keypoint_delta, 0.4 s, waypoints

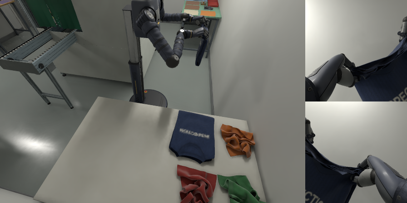R 438 564 1209, 77 63 13, 63 -77 -1, 2, tips 18 36 125, 21 54 127, 4 52 126, -12 45 121, -28 49 109. L 482 564 1419, 65 63 -42, -59 77 24, 2, tips 13 -34 124, 21 -50 126, 4 -52 126, -13 -48 122, -28 -88 109. Base. Camera 1767, -1 75 66, 100 1 0

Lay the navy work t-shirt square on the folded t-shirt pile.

R504501499503498500497505500t502537482i498477489m501489494r500499499l501501500 L504501499502498500497505502t506464483i498521490m501511494r500501499l500500500 B604500500
